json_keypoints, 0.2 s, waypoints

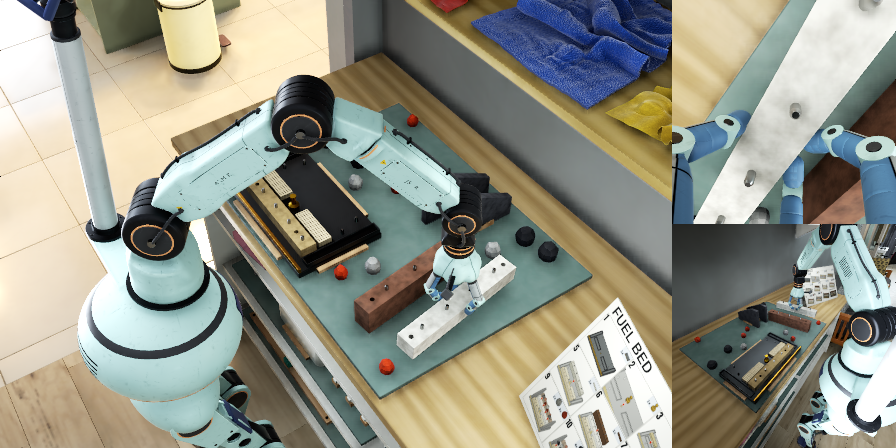R 449 -324 91, 0 0 -100, -17 99 0, 39, tips 0 -38 147, 13 18 142, -13 17 142. Base. Camera -273 -1142 1436, 34 61 -72, 85 -53 -5
{"arm": {"points": [449.6, -323.5, 211.0, 454.4, -352.6, 91.1, 444.6, -294.6, 91.0], "thumb": [0.0, -38.1, 146.7], "index": [13.4, 17.6, 142.1], "middle": [-13.5, 17.4, 142.0]}, "base": [0.0, 0.0, 0.000]}

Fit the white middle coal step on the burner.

{"arm": {"points": [449.5, -323.4, 226.0, 453.1, -345.3, 106.1, 445.8, -302.0, 106.0], "thumb": [0.0, -8.2, 135.6], "index": [0.2, 0.1, 132.0], "middle": [-0.5, 0.1, 131.9]}, "base": [0.1, 0.0, 0.000]}
